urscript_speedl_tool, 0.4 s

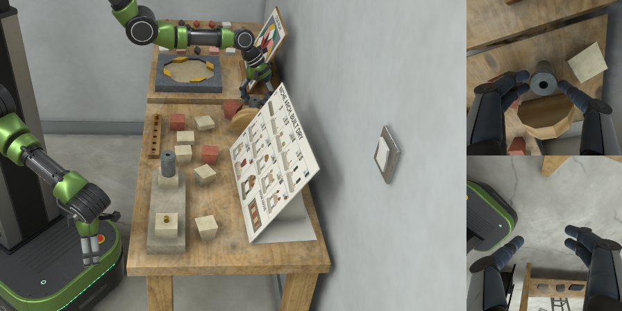R -323 1037 864, -6 99 -9, 38 -6 -92, 65, tips 0 -42 145, 12 40 146, -12 40 146. L 145 940 1532, -1 100 0, 96 0 -28, 45, tips 0 31 145, 12 -31 146, -12 -31 147. Base. Camera 1772, 4 62 78, 100 -7 0

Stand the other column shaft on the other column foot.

speedl(in_tool([0.000, 0.000, 0.000, 0.00, 0.00, 0.00]), a=5) # right
rq_move(123) # right
set_thumb([0.000, 0.000, 0.000]) # right
set_index([0.000, 0.000, 0.000]) # right
set_middle([0.000, 0.000, 0.000]) # right
speedl(in_tool([-0.001, 0.000, 0.009, 0.00, 0.00, 0.00]), a=5) # left
rq_move(162) # left
set_thumb([0.000, -0.004, -0.001]) # left
set_index([0.000, 0.005, 0.000]) # left
set_middle([0.000, 0.005, 0.000]) # left
set_base([0.000, 0.000, 0.000])
